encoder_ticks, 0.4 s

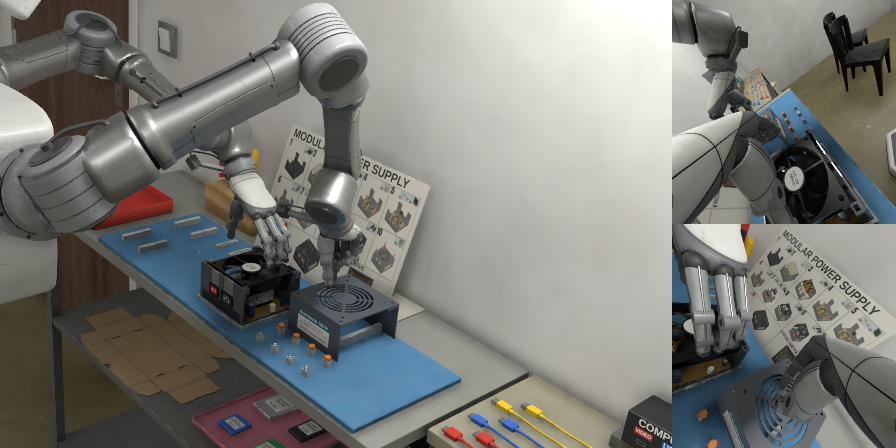R joints 117 44 -142 99 -131 7 -90, 645 -174 131, 0 0 -100, 87 49 0, 5, tips 16 35 134, 17 65 135, 7 47 80, -11 44 71. L joints 87 46 -93 108 104 -33 -20, 579 -6 134, -2 -2 -100, 0 100 -2, 104, tips 7 23 126, 25 -126 127, 7 -126 128, -11 -126 123. Torso joints 782. Base. Camera -435 -1270 922, 64 65 -41, 74 -67 9
3377,2548,429,3174,557,2124,1023,5,16,35,134,17,65,135,7,47,80,-11,44,71,3042,2569,989,3278,3229,1673,1819,104,7,23,126,25,-126,127,7,-126,128,-11,-126,123,782,0,0,2048

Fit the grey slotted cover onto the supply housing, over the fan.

3377,2548,429,3174,557,2124,1023,5,16,35,134,16,65,135,6,47,80,-11,44,70,3042,2569,989,3278,3229,1673,1819,77,8,11,133,16,-113,134,6,-48,85,-12,-44,87,782,0,0,2048
